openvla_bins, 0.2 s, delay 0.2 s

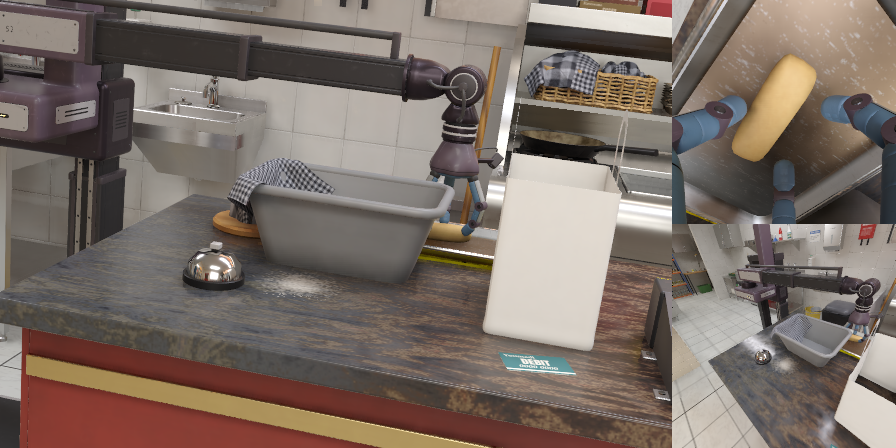R 198 -2 1593, -11 96 25, -5 24 -97, 62, tips 0 -39 147, 34 19 146, -34 20 147. Camera 1335, 11 -96 -25

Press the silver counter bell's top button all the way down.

130 113 124 128 128 128 112 128 128 128 128 128 128 128 128 128
